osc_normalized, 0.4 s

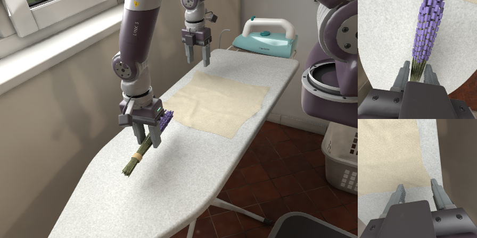R 580 -100 955, 0 0 -100, 100 0 0, 60. L 453 322 949, 0 0 -100, -97 -22 0, 35. Base. Camera -9 702 1445, 54 -59 -60, -79 -60 -12

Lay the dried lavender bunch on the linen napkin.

[0.000, 0.000, 0.000, 0.000, 0.000, 0.000, -0.28, -0.008, -0.558, -0.009, 0.006, 0.005, -0.115, 0.34, 0.000, 0.000, 0.000]
